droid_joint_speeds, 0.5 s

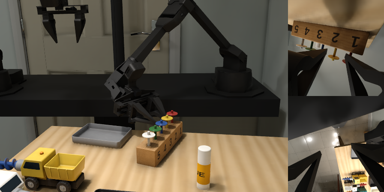R joints 64 11 76 1 93 66, 238 -97 254, -2 0 -100, 4 100 0, 66. L joints 62 47 88 -67 92 137, 421 195 59, 67 70 -26, -72 69 -1, 40. Camera 1174 210 349, -96 -7 -29, -6 100 -2

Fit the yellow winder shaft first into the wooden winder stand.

[0.00, 0.00, 0.00, 0.00, 0.00, 0.00, 0.00, 0.12, -0.20, -0.06, 0.07, 0.18, -0.18, 0.40]
